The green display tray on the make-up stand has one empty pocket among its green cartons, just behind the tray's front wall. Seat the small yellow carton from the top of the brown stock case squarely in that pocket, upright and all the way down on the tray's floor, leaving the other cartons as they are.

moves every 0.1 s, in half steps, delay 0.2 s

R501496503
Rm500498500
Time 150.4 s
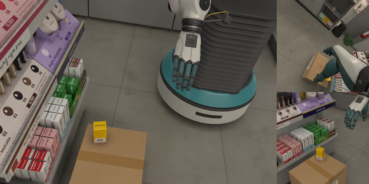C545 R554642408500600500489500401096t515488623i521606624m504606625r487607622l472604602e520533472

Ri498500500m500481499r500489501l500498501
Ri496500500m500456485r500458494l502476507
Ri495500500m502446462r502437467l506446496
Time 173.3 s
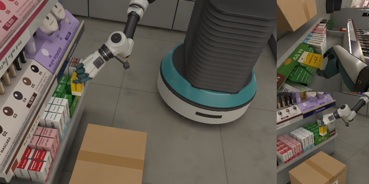C545 R455692451424563514483501401029t515515624i515575625m506545562r490542556l478542551e523628536

R467508504
R477516505
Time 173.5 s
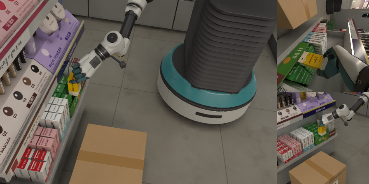C545 R451693452423563513484501401029t515515624i515575625m506545562r490542556l478542551e522628535

R489522502
R496528501
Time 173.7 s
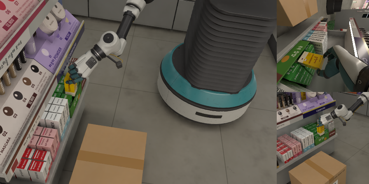C545 R449695452423563512485501401029t515515624i515575625m506545562r490542556l478542551e522628534

R500530500
R502534501
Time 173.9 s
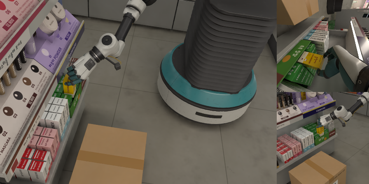C545 R448698452423563512485501401029t515515624i515575625m506545562r490542556l478542551e524631532

R502536501
R502534501
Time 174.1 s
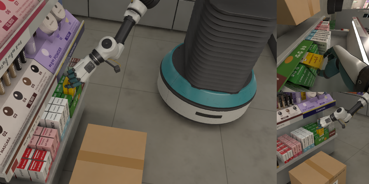C545 R447701452423563512485501401029t515515624i515575625m506545562r490542556l478542551e525632530

R502528501
R501520503
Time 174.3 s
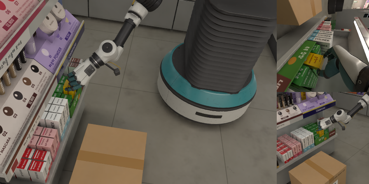C545 R448706452423563512485501401029t515515624i515575625m506545562r490542556l478542551e526634528

R501512503
hold
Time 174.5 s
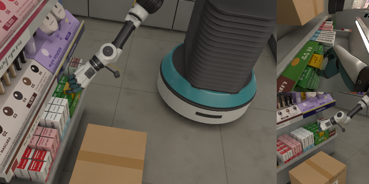C545 R448709452423563512485501401029t515515624i515575625m506545562r490542556l478542551e527636524

hold
hold
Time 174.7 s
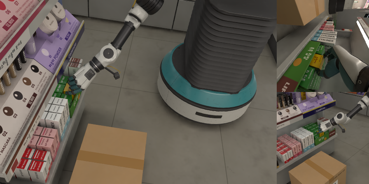C545 R448710452423563512485501401029t515515624i515575625m506545562r490542556l478542551e527636524

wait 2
R503490499
hold
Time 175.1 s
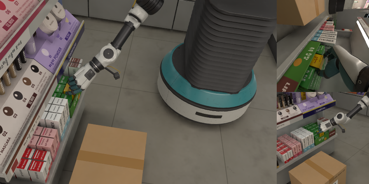C545 R448710452423563512485501401029t515515624i515575625m506545562r490542556l478542551e527636524

hold
hold
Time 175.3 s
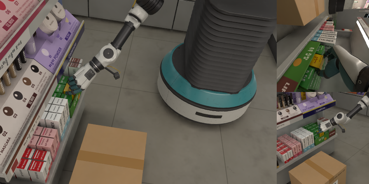C545 R448710452423563512485501401029t515515624i515575625m506545562r490542556l478542551e527636524

Rt499509499i501490499
Rt500503500i501497500
Rt500499500i500501500
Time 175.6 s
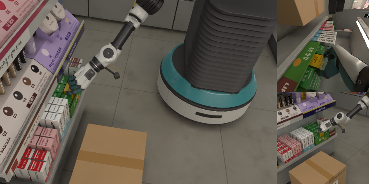C545 R448710452423563512485501401029t515515624i515575625m506545562r490542556l478542551e527636524

Rt501497500i500503500
Rt500495500i499505500
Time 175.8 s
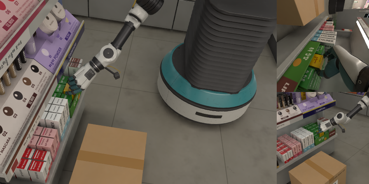C545 R448710452423563512485501401030t515515624i515576626m506545562r490542556l478542551e527636524

Rt500490500i500511500m500499505r500500503l501498503
Rt500494500i500509500m500499506r500499504l500499503
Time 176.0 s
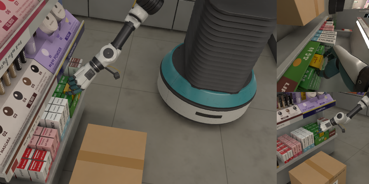C545 R448710452423563512485501401033t515513624i515578626m506545562r490542556l478542551e527636524

Ri500505500m500501507r500498507l500498505
R502492501m500500506r500500504l500499503
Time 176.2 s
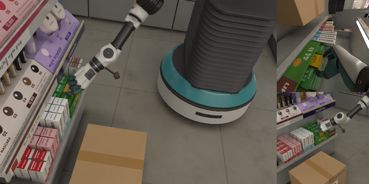C545 R448710452423563512485501401042t515507624i515585626m506544565r490542558l478541553e527636524

R502484501i500499500m500499505r500500504
R504472501l501500502
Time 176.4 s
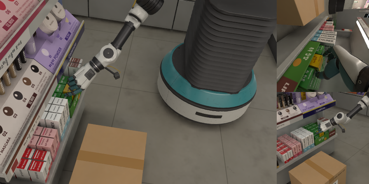C545 R448710452423563512485501401045t515506624i515588626m506544570r490541562l478540556e527636524

R511454499m500500502r500500502
R526442498r500500502
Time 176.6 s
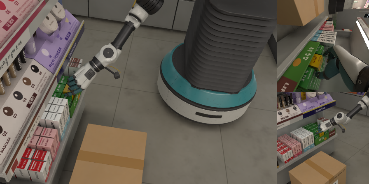C545 R448709452423563512485501401044t515506624i515587626m506543573r490541564l478540557e527635526

R552448496l500500502
R577464496r500499501
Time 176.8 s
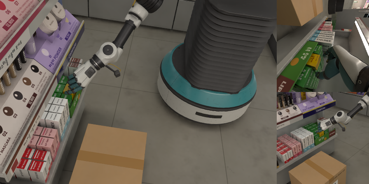C545 R449704452423563512485500401044t515506624i515587626m506543574r490541565l479539558e526634530

R589474494
R591476493
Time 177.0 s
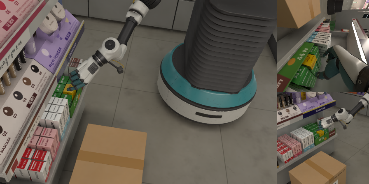C545 R455700451423563512485501401044t515506624i515587626m506544574r490541566l478539559e527633535

R589478492
R582480494
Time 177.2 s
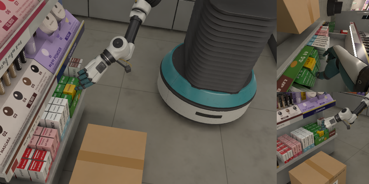C545 R464697450423563512485501401044t515506624i515587626m506544574r490540566l478539560e530634538

R565482495
R541488497
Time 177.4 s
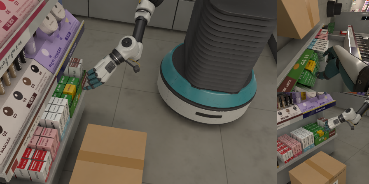C545 R472696449423563512485501401044t515506624i515587626m506544574r490540566l478539560e533636540

R520492498
hold
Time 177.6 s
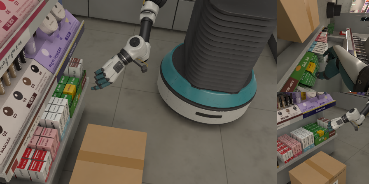C545 R478694449423563512485501401044t515506624i515587626m506544574r490540566l478539560e536637541

hold
hold
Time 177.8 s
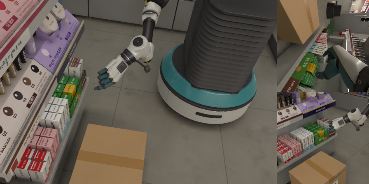C545 R480694449423563512485501401044t515506624i515587626m506544574r490540566l478539560e536638541

hold
hold
R502500501
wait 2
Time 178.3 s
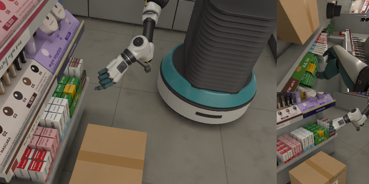C545 R480694449423563512485501401044t515506624i515587626m506544574r490540566l478539560e536638541

hold
hold
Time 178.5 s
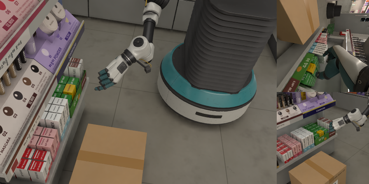C545 R480695449423563512485501401044t515506624i515587626m506544574r490540566l478539560e537638541

hold
hold
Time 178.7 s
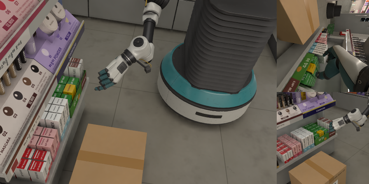C545 R480695449423563512485501401044t515506624i515587626m506544574r490540566l478539560e537638541

hold
hold
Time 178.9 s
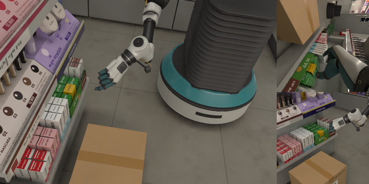C545 R480695449423563512485501401044t515506624i515587626m506544574r490540566l478539560e537638541

hold
hold
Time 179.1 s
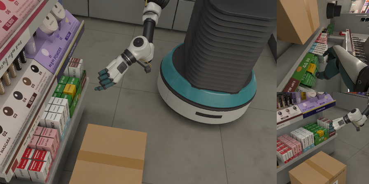C545 R480695449423563512485501401044t515506624i515587626m506544574r490540566l478539560e537638541

done
